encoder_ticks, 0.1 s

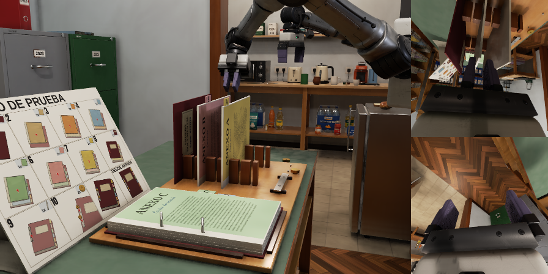R joints 103 -1 -81 74 -80 102 -104, 507 102 330, 0 0 -100, 0 100 0, 94. L joints -27 128 10 106 100 -89 147, 411 526 250, -28 47 -84, -86 -51 0, 18. Torso joints 332. Base. Camera -500 1404 340, 75 -63 -20, -65 -76 0
3222,2041,1126,2886,1143,3209,869,94,1738,3504,2160,3255,3183,1034,3724,18,332,0,0,2048

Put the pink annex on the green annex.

3222,2041,1126,2886,1143,3209,869,94,1736,3496,2153,3258,3173,1040,3725,18,332,0,0,2048
